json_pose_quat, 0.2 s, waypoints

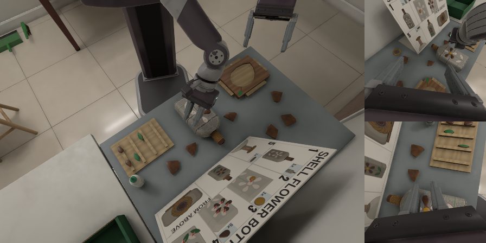R 533 72 93, 41 -37 -84, -69 -73 -2, 26. L 413 312 245, 72 -34 -60, -52 -84 -16, 94. Base. Camera 780 1 675, -39 6 -92, 20 98 -2
{"right": {"position": [0.533, 0.072, 0.093], "rotation": [0.099, 0.890, -0.355, 0.269], "gripper": 0.026}, "left": {"position": [0.413, 0.312, 0.245], "rotation": [0.051, 0.850, -0.282, 0.443], "gripper": 0.094}, "base": [0.000, 0.000, 0.000]}

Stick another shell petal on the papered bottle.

{"right": {"position": [0.543, 0.042, 0.096], "rotation": [0.081, 0.915, -0.280, 0.278]}, "left": {"position": [0.413, 0.311, 0.245], "rotation": [0.050, 0.850, -0.282, 0.442]}}
